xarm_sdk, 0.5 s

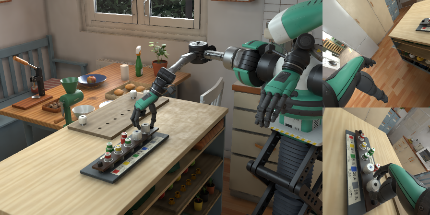R 477 -410 79, 0 0 -100, 95 -31 0, 43, tips 15 18 124, 24 75 125, 6 76 126, -10 40 66, -22 39 60. L 443 171 298, 0 0 -100, -100 0 0, 96, tips 15 12 123, 21 -106 124, 4 -106 125, -13 -107 122, -28 -104 102. Base. Camera 1334 762 747, -58 -72 -38, -77 63 -2
right.set_servo_cartesian([476.5, -410.2, 79.4, -180.0, 0.2, 72.1])
right.set_gripper_position(379)
right.move_thumb(15.0, 17.8, 124.4)
right.move_index(23.8, 75.4, 125.2)
right.move_middle(6.3, 75.8, 125.8)
right.move_ring(-9.6, 39.7, 65.6)
right.move_little(-21.7, 38.7, 59.9)
left.set_servo_cartesian([443.1, 170.8, 297.8, 180.0, 0.0, -90.0])
left.set_gripper_position(850)
left.move_thumb(15.1, 12.0, 123.1)
left.move_index(21.1, -105.7, 124.2)
left.move_middle(4.0, -106.2, 125.3)
left.move_ring(-12.5, -106.9, 121.5)
left.move_little(-28.1, -104.4, 102.2)
base.move(0.0, 0.0, 0.0)

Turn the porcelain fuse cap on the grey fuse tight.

right.set_servo_cartesian([475.8, -411.0, 78.6, -179.9, 0.1, 71.9])
right.set_gripper_position(358)
right.move_thumb(15.1, 20.3, 124.4)
right.move_index(23.8, 73.4, 125.1)
right.move_middle(6.3, 72.8, 125.2)
right.move_little(-21.5, 38.8, 60.0)
left.set_servo_cartesian([443.1, 170.5, 297.8, 180.0, 0.0, -90.0])
base.move(0.0, -0.1, 0.0)
